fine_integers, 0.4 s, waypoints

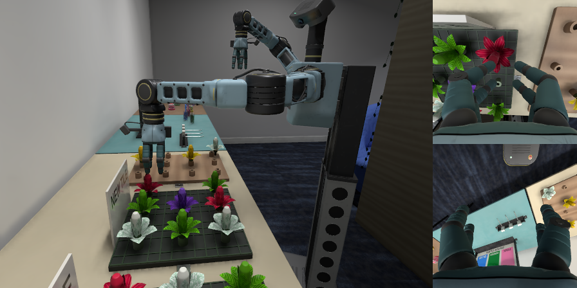R 378 -203 392, 0 0 -100, 0 100 0, 112, tips 19 -66 131, 19 66 131, -19 66 131, -19 -66 131. L 480 480 101, 1 4 -100, 43 -90 -3, 29, tips 18 23 131, 19 -23 130, -19 -22 131, -19 22 131. Base. Camera 115 1070 388, 27 -91 -30, -96 -29 2
37819,-20319,39237,-3,31409,18,11170,1856,-6588,13114,1857,6572,13120,-1857,6572,13120,-1857,-6573,13120,48035,48042,10080,-30311,-6766,-343,2904,1813,2265,13110,1857,-2259,12966,-1857,-2225,13096,-1857,2174,13057,0,0,0

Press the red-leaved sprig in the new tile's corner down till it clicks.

38337,-19899,39188,-3,31436,-25,11170,1856,-6583,13116,1857,6567,13123,-1857,6567,13123,-1857,-6567,13123,47854,46386,12816,-30631,-6795,27,2815,1811,2300,13113,1857,-2185,13464,-1857,-2236,13157,-1857,2210,13066,1,-7,0
